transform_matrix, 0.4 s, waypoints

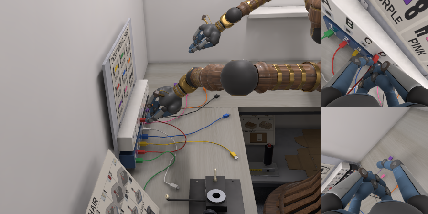R 701 -466 244, 78 5 -63, -63 -4 -78, 0, tips 0 27 137, 22 0 179, 0 -26 93, -23 1 179. L 839 115 149, 75 6 -66, 66 4 75, 0, tips 0 -26 137, 10 -8 176, 0 26 94, -11 -7 175. Base. Camera 508 1443 962, 17 -85 -49, -98 -17 -6
right matrix: 0.058 -0.626 0.778 0.701 -0.998 -0.035 0.047 -0.466 -0.002 -0.779 -0.627 0.244; gripper: 0.000; thumb: 0.000 0.027 0.137; index: 0.022 0.000 0.179; middle: 0.000 -0.026 0.093; ring: -0.023 0.001 0.179
left matrix: -0.073 0.661 0.747 0.839 0.997 0.043 0.060 0.115 0.008 0.749 -0.662 0.149; gripper: 0.000; thumb: 0.000 -0.026 0.137; index: 0.010 -0.008 0.176; middle: 0.000 0.026 0.094; ring: -0.011 -0.007 0.175
base: 0.000 0.000 0.000

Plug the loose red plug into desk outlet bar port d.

right matrix: 0.058 -0.626 0.778 0.702 -0.998 -0.035 0.047 -0.466 -0.002 -0.779 -0.627 0.244; thumb: 0.000 0.035 0.121; index: 0.022 0.000 0.178; middle: 0.000 -0.025 0.110
left matrix: -0.074 0.652 0.754 0.836 0.997 0.043 0.060 0.115 0.007 0.757 -0.654 0.144; thumb: 0.000 -0.034 0.122; index: -0.009 0.000 0.163; middle: 0.000 0.024 0.109; ring: 0.008 0.000 0.163
base: 0.001 0.000 0.000
